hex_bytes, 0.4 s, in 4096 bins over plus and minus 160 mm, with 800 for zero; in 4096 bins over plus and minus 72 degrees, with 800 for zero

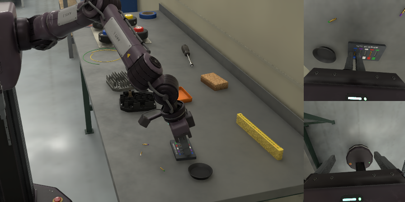R -441 476 854, 0 100 0, -97 0 -25, 110. L 94 649 957, 29 96 5, -15 0 99, 7. Camera 673, -1 45 89, 100 1 0

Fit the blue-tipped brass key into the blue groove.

80080080080080080000076C8006217FC804801935
